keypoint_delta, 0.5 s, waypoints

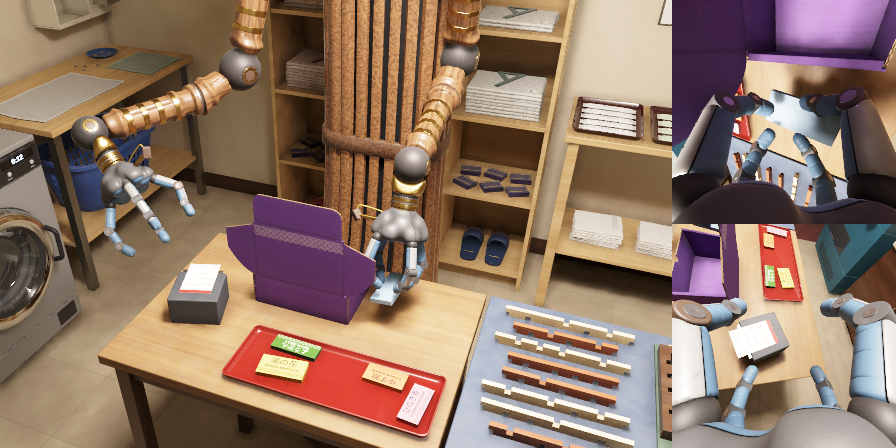R -410 802 1222, 59 63 -50, -79 35 -50, 139, tips 0 -79 179, 78 0 179, 0 79 179, -79 0 179. L 124 924 1176, -16 91 -38, -44 28 86, 56, tips 0 43 178, 32 0 174, 0 -33 174, -39 -6 176. Base. Camera 1026, 0 54 84, 100 0 0

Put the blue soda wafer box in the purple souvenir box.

R500500500503499502496502497t500500500i500500500m500501500r499500500 L406461536504496493485508520t500492498i500500501m500500501r506505499 B500500500
